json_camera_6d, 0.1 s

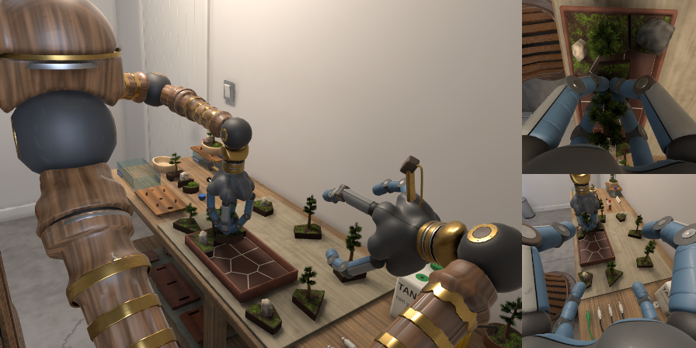R 179 89 744, -36 -4 93, 70 64 30, 132, tips 0 -76 179, 75 0 179, 0 76 179, -75 0 179. L -95 150 1147, -11 90 42, 14 -40 91, 6, tips 0 13 179, 13 1 179, 0 -13 179, -13 0 178. Base. Camera 690, 6 -92 -38
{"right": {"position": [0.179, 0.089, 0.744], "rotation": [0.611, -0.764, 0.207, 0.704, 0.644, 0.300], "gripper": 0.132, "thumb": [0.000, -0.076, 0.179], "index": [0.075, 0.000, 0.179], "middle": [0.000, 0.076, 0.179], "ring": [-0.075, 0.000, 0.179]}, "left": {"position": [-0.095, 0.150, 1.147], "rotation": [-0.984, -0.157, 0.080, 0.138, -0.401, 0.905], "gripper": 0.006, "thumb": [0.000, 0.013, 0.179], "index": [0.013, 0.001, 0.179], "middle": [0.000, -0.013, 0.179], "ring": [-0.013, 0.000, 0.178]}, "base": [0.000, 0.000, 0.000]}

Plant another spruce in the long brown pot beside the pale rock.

{"right": {"position": [0.180, 0.090, 0.744], "rotation": [0.611, -0.764, 0.207, 0.704, 0.644, 0.300], "gripper": 0.133, "thumb": [0.000, -0.076, 0.179], "index": [0.076, 0.000, 0.179], "middle": [0.000, 0.076, 0.179], "ring": [-0.076, 0.000, 0.179]}, "left": {"position": [-0.098, 0.164, 1.151], "rotation": [-0.975, -0.182, 0.129, 0.191, -0.387, 0.902], "gripper": 0.000, "thumb": [0.000, 0.006, 0.175], "index": [0.001, 0.000, 0.172], "middle": [0.001, -0.001, 0.172], "ring": [-0.002, 0.000, 0.172]}, "base": [0.000, 0.000, 0.000]}
